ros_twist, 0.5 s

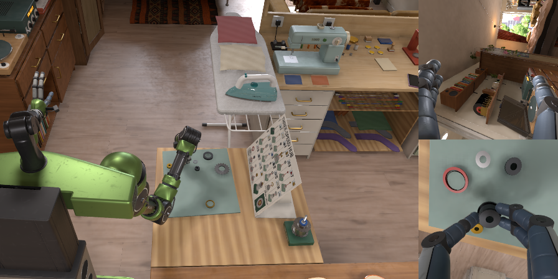R 592 -371 817, 0 0 -100, -86 -52 0, 22, tips 0 -20 145, 12 18 147, -12 21 147. L 643 221 1176, 95 0 32, 32 0 -95, 126, tips 0 75 145, 12 -74 147, -12 -74 147. Base. Camera -622 -440 2203, 70 -3 -71, 3 -100 7

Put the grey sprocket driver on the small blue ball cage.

right_twist: {linear: {x: -0.134, y: -0.142, z: 0.122}, angular: {x: 0.00, y: -0.01, z: -0.48}}
right_gripper: {position: 0.008}
right_thumb: {thumb_x: 0.000, thumb_y: 0.000, thumb_z: 0.000}
right_index: {index_x: 0.000, index_y: 0.000, index_z: 0.000}
right_middle: {middle_x: 0.000, middle_y: 0.000, middle_z: 0.000}
left_twist: {linear: {x: 0.000, y: 0.000, z: 0.000}, angular: {x: 0.00, y: 0.00, z: 0.00}}
left_gripper: {position: 0.126}
left_thumb: {thumb_x: 0.000, thumb_y: 0.000, thumb_z: 0.000}
left_index: {index_x: 0.000, index_y: 0.000, index_z: 0.000}
left_middle: {middle_x: 0.000, middle_y: 0.000, middle_z: 0.000}
cmd_vel: {linear: {x: 0.000, y: 0.000}, angular: {z: 0.000}}
